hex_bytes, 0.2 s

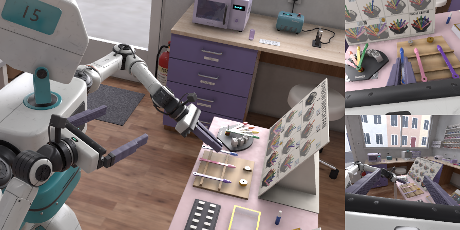R -66 612 905, 61 7 79, 78 12 -62, 128. L 244 913 1264, 79 57 -21, -26 0 -97, 9. Base. Camera 963, 5 53 84, 100 -9 0

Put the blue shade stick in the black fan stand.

8008008008008008000009436DF7B97647FF86FFFF800800800
